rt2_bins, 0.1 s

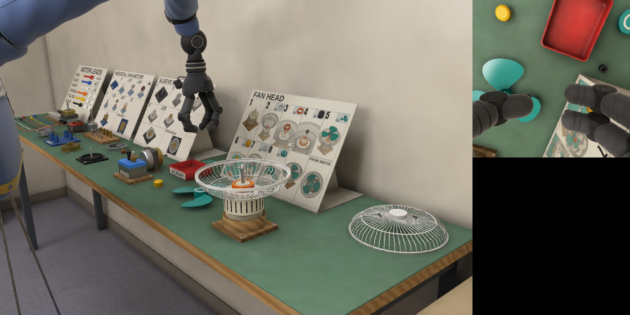R 685 -1 166, 1 -4 -100, 84 54 -1, 29, tips 0 -30 158, 15 22 160, -15 22 160. Base. Camera 278 -1352 490, 34 90 -28, 93 -37 -4

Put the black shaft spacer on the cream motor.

0 136 140 122 128 128 128 212 128 128 128 128 128 128 128 128 128 128 128 128
